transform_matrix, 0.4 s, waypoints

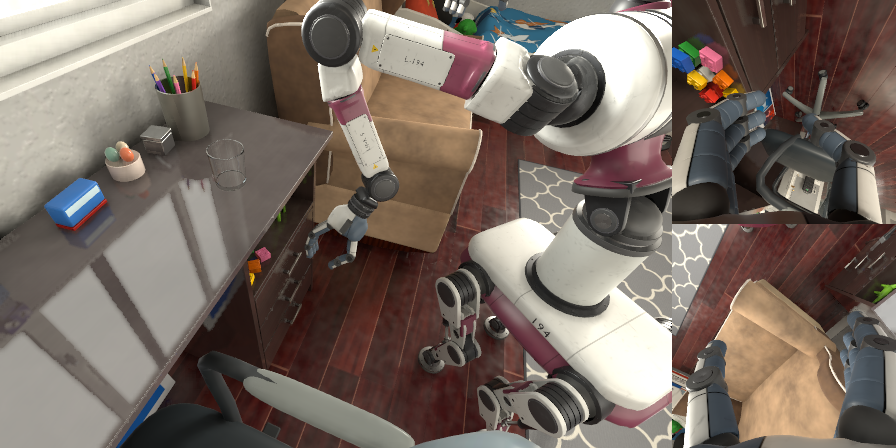R 520 77 702, 0 0 -100, 0 100 0, 126, tips 0 -75 145, 23 74 147, 0 74 147, -23 74 147. L 326 541 226, -1 56 -83, -74 -56 -36, 40, tips 0 30 145, 23 -28 146, 0 -28 146, -23 -28 146. Camera -183 797 905, 62 -35 -70, -43 -90 6
right matrix: -1.000 0.000 -0.001 0.520 0.000 1.000 0.000 0.077 0.001 0.000 -1.000 0.702; gripper: 0.126; thumb: 0.000 -0.075 0.145; index: 0.023 0.074 0.147; middle: 0.000 0.074 0.147; ring: -0.023 0.074 0.147
left matrix: 0.668 -0.744 -0.014 0.326 -0.612 -0.560 0.559 0.541 -0.424 -0.365 -0.829 0.226; gripper: 0.040; thumb: 0.000 0.030 0.145; index: 0.023 -0.028 0.146; middle: 0.000 -0.028 0.146; ring: -0.023 -0.028 0.146

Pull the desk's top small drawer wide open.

right matrix: -1.000 -0.001 0.000 0.519 -0.001 1.000 0.000 0.077 0.000 0.000 -1.000 0.702
left matrix: 0.722 -0.537 0.437 0.388 -0.687 -0.479 0.547 0.517 -0.085 -0.695 -0.714 0.128
